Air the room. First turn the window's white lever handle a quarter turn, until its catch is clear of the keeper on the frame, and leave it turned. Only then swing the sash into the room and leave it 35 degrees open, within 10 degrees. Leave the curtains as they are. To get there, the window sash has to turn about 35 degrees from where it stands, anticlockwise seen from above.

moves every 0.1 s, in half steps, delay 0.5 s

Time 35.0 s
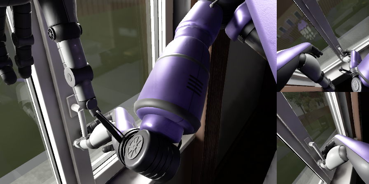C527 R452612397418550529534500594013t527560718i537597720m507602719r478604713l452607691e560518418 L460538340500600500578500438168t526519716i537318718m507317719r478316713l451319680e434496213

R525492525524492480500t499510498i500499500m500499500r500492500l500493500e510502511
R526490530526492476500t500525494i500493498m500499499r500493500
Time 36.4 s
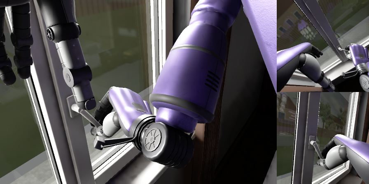C527 R462607411442567546497441581002t530559719i537584717m507589716r478589713l451592691e572500408 L460538340500600500578500438168t526519716i537318718m507317719r478316713l451319680e434496213

R512442507523494474500e528478489
R510440504523496474500t500543484e521496511
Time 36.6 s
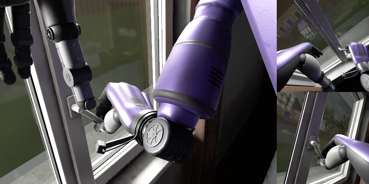C527 R464604414448569551488435575001t530559719i537584717m507589716r478589713l451592691e574498408 L460538340500600500578500438168t526519716i537318718m507317719r478316713l451319680e434497213

R507438500521496473500e521496508
R505424491521496473500e518496509
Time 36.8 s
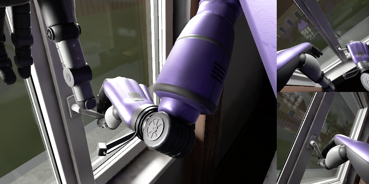C527 R465601416454569556478431569001t530559719i537584717m507589716r478589713l451592691e578495406 L460538340500600500578500438168t526519716i537318718m507317719r478316713l451319680e434496213

R504426486518496474500e515506518
R501438484515496479500e506502509
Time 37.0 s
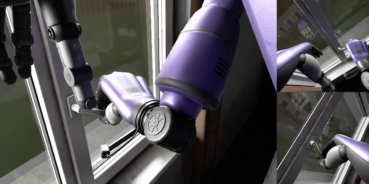C527 R467597417461569561469428562001t530559719i537584717m507590716r478589713l451592691e580492403 L460538340500600500578500438168t526519716i537318718m507317719r478316713l451319680e434496213

R496450483511496486500e500500496
R496456483507496493500e498500492 L501498494
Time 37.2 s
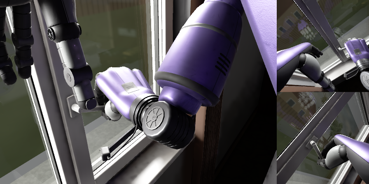C527 R467594418468568566460427555001t530560719i536583717m507590716r478589713l451592691e582491402 L460538340500600500578500438168t526519716i537318718m507317719r478316713l451319680e434497213

R498466485e496506500
Re496508507
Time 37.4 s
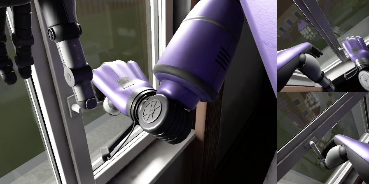C527 R468588419475565572452428549000t528560719i536583717m507591717r478589713l451592691e583490403 L460538340500600500578500438168t526519716i537318718m507317719r478316713l451319680e434496213

Re493508507
Re492506505
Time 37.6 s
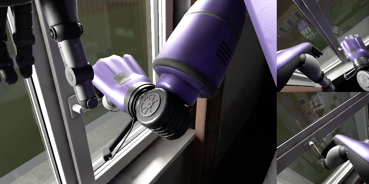C527 R469586419479563575446429545000t528560719i536583716m507591717r478589713l451592691e584489401 L460538340500600499578500438168t526519716i537318718m507317719r478316713l451319680e434496213

Re492506505
Re492506502
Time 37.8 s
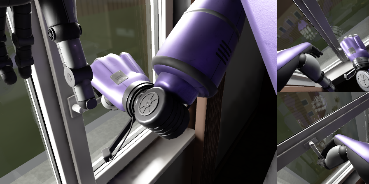C527 R468586419480563575444429544000t529560719i536583716m507591717r478589713l451592691e584488400 L460538340500600500578500438168t526519716i537318718m507317719r478316713l451319680e434496213

Re493506503
R505468480499498502500e498506503
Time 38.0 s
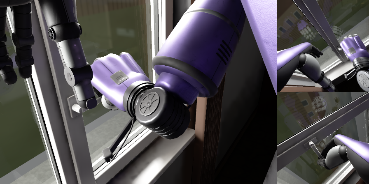C527 R468586419480563575445429544000t529560719i536583716m507591717r478589713l451592691e584488401 L460538340500600500578500438168t526519716i537318718m507317719r478316713l451319680e434496213

R513470475497496501500e506506509
R517474476493492500500e522508521
R519476477488488500500e537514539
R518482478482486498500e552532572
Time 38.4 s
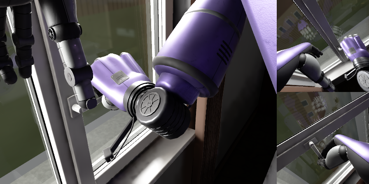C527 R468586419479563575445429544000t529560719i536583716m507591717r478589713l451592691e584488401 L460538340500600500578500438168t526519716i537318718m507317719r478316713l451319680e434496213

R519484481478482498500e565552596
R519486484473480498500e581554597
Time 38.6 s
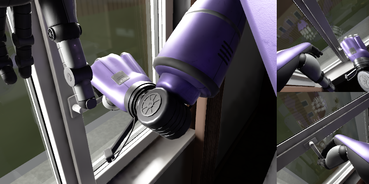C527 R469586418479563575444429543000t529561719i536583717m507591717r478589713l451592691e585488401 L460539340500600500578500438168t526519716i537318718m507317719r478316713l451319680e434496213

R522484483471480498500e590550583
R525482482471480498500e595548575
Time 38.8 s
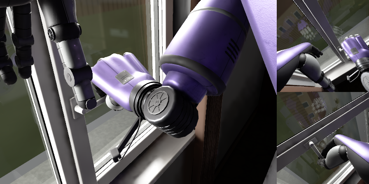C527 R471586417476565572442431543000t528561719i537584717m507591717r478589713l451592691e590488404 L460538340500600500578500438168t526519716i537318718m507317719r478316713l451319680e434496213

R528480482471478498500e595556570
R528478482471478498500e591574577
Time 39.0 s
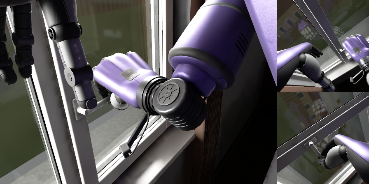C527 R473587416473570566439434544000t527564718i537585717m507592717r478589713l451592691e597492413 L460538340500600500578500438168t526519716i537318718m507317719r478316713l451319680e434496213

R529476483471480498500e583590582
R531476484472480499500e580586568
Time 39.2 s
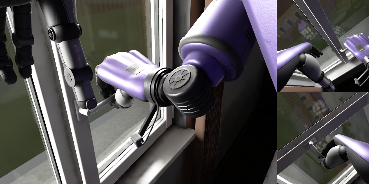C527 R474587415470574560436438545000t527566718i537586718m507592718r478589713l451592691e602494418 L460538340500600500578500438168t526519716i537318718m507317719r478316713l451319680e434496212

R533476485471480501500e583574549
R538474484471480501500e581568536
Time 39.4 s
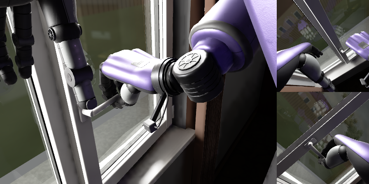C527 R477588413467582547430445546000t527567717i537587718m507591717r478589713l451592691e619500428 L460538340500600500578500438168t526519716i537318718m507317719r478316713l451319680e434496213

R544474482472480499500e578570534
R549478481472478499500e577572528
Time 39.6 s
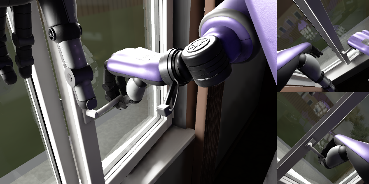C527 R480588411466587536426451547000t526568717i537587718m507590716r478589713l451592691e629508436 L460539340500600500578500438168t526519716i537318718m507317719r478316713l451319680e434496213

R556478481473478502500e581578524
R567474478476478504500e586584520
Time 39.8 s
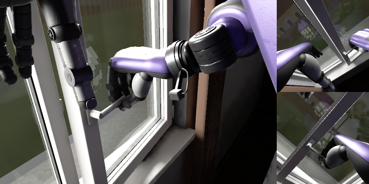C527 R483588409464590525423456546000t526568717i537588718m507588716r478589713l451592691e639515441 L460539340500600500578500438168t526519716i537318718m507317719r478316713l451319680e434497213

R577474477481476505500e587592516
R584474479482476506500e584598509
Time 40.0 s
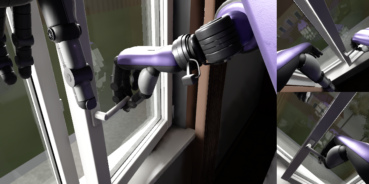C527 R487588407463592514419461544000t526568717i537588718m507588715r478589713l451592691e649522444 L460538340500600500578500438168t526519716i537318718m507317719r478316713l451319680e434497213

R584474481484476507500e581600503
R584472486485474505500e576594495
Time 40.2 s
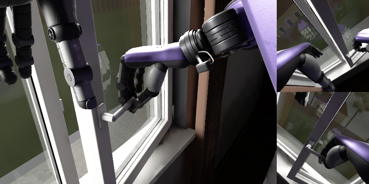C527 R490589405463593505416464542000t526569717i537589719m507587715r478589713l451592691e653526446 L460538340500600500578500438168t526519716i537318718m507317719r478316713l451319680e434497213

R582472489483474504500e562592491
R582474492485474502500e557586488
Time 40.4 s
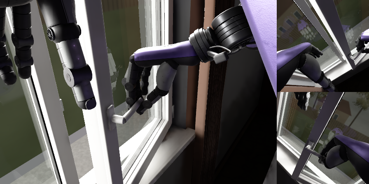C527 R499589402461592493413466536000t526569717i537590719m507587715r478589713l451592691e670541448 L460538340500600500578500438168t526519716i537318718m507317719r478316713l451319680e434497213

R582474496485474502500e545574483
R578472499487476499500
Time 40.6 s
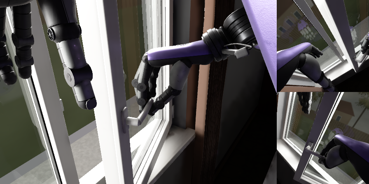C527 R507589399459590486411465530000t526569717i537591719m507587715r478589713l451592691e681553448 L460538340500600500578500438168t526519716i537318718m507317719r478316713l451319680e434497213

R573472500488480497500
R560474502490482496500
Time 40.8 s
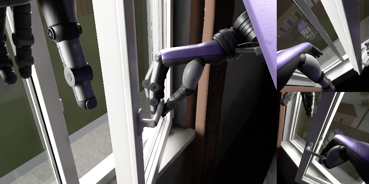C527 R513588398459589480410464525000t526569717i537591719m507587715r478589713l451592691e686560448 L460538340500600500578500438168t526519716i537318718m507317719r478316713l451319680e434497213

R547474503493484496500
R534472502496488495500
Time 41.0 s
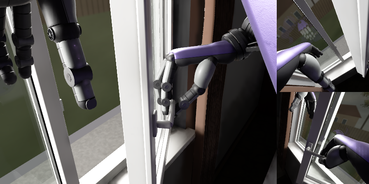C527 R523588396459587472409463517000t526569717i537591720m507587715r478589713l451592691e698578444 L460538340500600500578500438168t526519716i537318718m507317719r478316713l451319680e434497213

R524472503496492495500
R515472502
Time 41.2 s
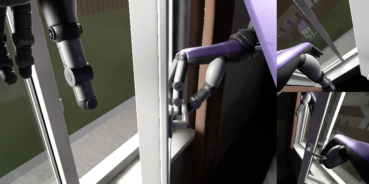C527 R531588396460585466408462513000t525569717i537591720m507587715r478589713l451592691e703587441 L460538340500600500578500438168t526519716i537318718m507317719r478316713l451319680e434497213

hold
hold
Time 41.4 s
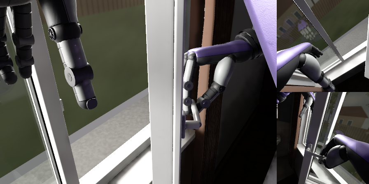C527 R536588396462585463408462509000t525569717i537592720m507587715r478589713l451592691e705592439 L460538340500600500578500438168t526519716i537318718m507317719r478316713l451319680e434497213

hold
R501490498t502517494i499490496
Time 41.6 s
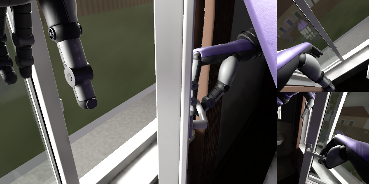C527 R538588396462585463408462508000t525569717i537591720m507587715r478589713l451592691e706593438 L460538340500600500578500438168t526519716i537318718m507317719r478316713l451319680e434497213

R503490499t500501500i500499500
R504486500t500498500i500501500m500502500r500502500l500502500
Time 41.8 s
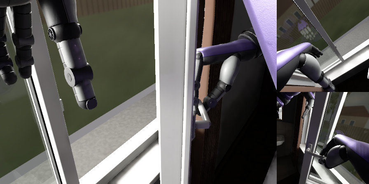C527 R539588396463585462407463507000t525569717i537592720m507587715r478589713l451592691e706594438 L460538340500600500578500438168t526519716i537318718m507317719r478316713l451319680e434497213

R506486501t500497500i500502500m500503500r500503500l500503500
R507492500t501499499i500504500m500505500r500505500l500505500
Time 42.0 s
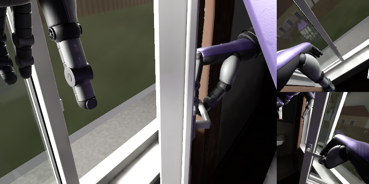C527 R539588396464585462407463507000t525569717i537592720m507587715r478589713l451592691e706593438 L460538340500600500578500438168t526519716i537318718m507317719r478316713l451319680e434497213

R507496497t501496499i499508498m500510501r500512500l500509500
R505496496t502485499i499511497m500522503r500520500l500515500
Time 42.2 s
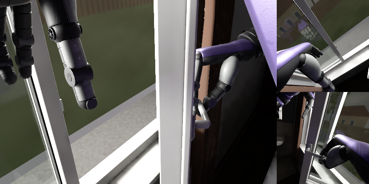C527 R539588396463585461407463507000t525568717i537593720m507587715r478589713l451592691e706593438 L460538340500600500578500438168t526519716i537318718m507317719r478316713l451319680e434496213

R507494497t501473500i499528498m500520502r500525500l500519500
R509488501t501478501i500525501m500524503r500516500l500523500
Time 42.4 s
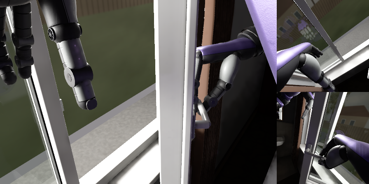C527 R539587396464585461407463507003t524563718i537595720m507589715r478590713l451594691e706593438 L460538340500600500578500438168t526519716i537318718m507317719r478316713l451319680e434496213

R513478506t500490501i500516502r500515500l500519500
R521466511i500503501m500510501
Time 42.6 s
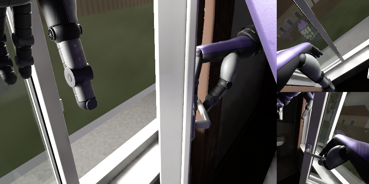C527 R539587396464585461407464507008t525562717i537598720m507593715r478595713l451598691e706593438 L460538340500600500578500438168t526519716i537318718m507317719r478316713l451319680e434497213

R528458515t500502500m500504500
R541450518
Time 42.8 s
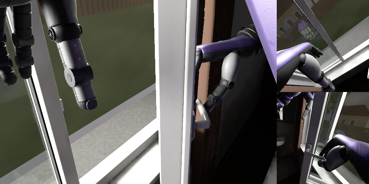C527 R539586396464585461407464506036t526548717i536610718m507609718r478611713l451610691e706592438 L460538340500600500578500438168t526519716i537318718m507317719r478316713l451319680e434497213

R553444521
R563442520
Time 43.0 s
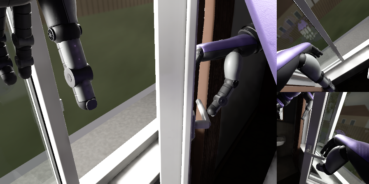C527 R540585397464585461407464506058t526537718i536625719m507619719r478619713l451622691e706593438 L460538340500600500578500438168t526519716i537318718m507317719r478316713l451319680e434497213

R565450517
R552464511
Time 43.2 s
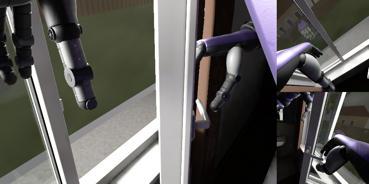C527 R543580399464585461407464507061t526538718i536625719m507625719r478626713l451629691e706593438 L460538340500600500578500438168t526519716i537318718m507317719r478316713l451319680e434497213

R536476506
R519488500500496496500
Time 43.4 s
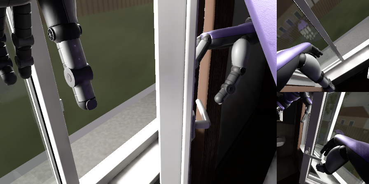C527 R548575402464584461407463507061t526539718i536625719m507625719r478626713l451629691e708595437 L460538340500600500578500438168t526519716i537318718m507317719r478316713l451319680e434497213

hold
hold
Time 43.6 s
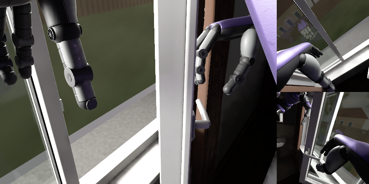C527 R555569404463584461407463507061t526539718i536625719m507625719r478626713l451629691e709597436 L460538340500600500578500438168t526519716i537318718m507317719r478316713l451319680e434497213

hold
hold
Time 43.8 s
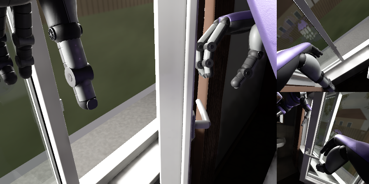C527 R559567405463584461408463507061t526539718i536625719m507625719r478626713l451629691e709599435 L461538340500600500578500438168t526519716i537318718m507317719r478316713l451319680e434497213

hold
hold
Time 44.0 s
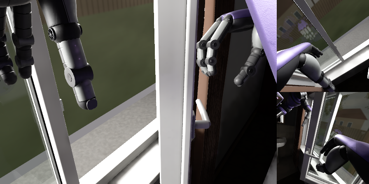C527 R560566405464585461407464506061t526539718i536625719m507625719r478626713l451629691e709598435 L460538340500600500578500438168t526519716i537318718m507317719r478316713l451319680e434497213

hold
hold
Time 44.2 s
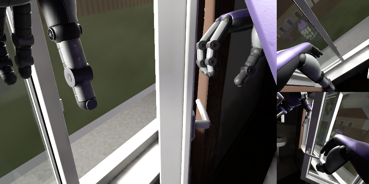C527 R560566405465585461407464506061t526539718i536625719m507625719r478626713l451629691e709597435 L460538340500600500578500438168t526519716i537318718m507317719r478316713l451319680e434497213

hold
hold
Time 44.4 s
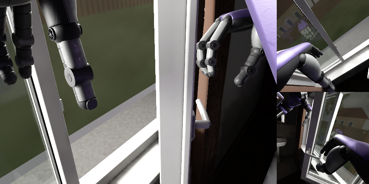C527 R560566405465585461407464506061t526539718i536625719m507625719r478626713l451629691e709597435 L460538340500600500578500438168t526519716i537318718m507317719r478316713l451319680e434497213

hold
hold
